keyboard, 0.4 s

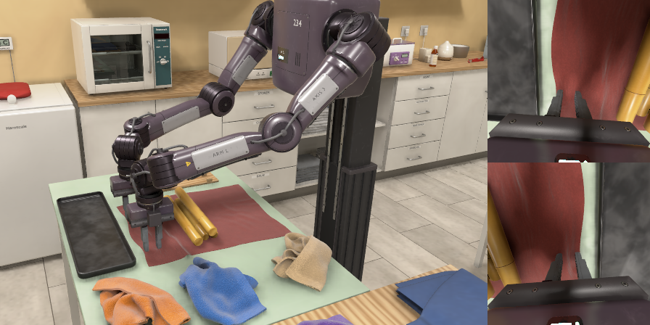R -313 669 1234, 0 100 0, -90 0 -44, 24. L -226 669 1064, 0 100 0, 89 0 45, 23. Base. Camera 1482, 1 38 93, 100 -2 0

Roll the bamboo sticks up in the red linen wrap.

R> d2 w1 x4 L> d3 w1 x4
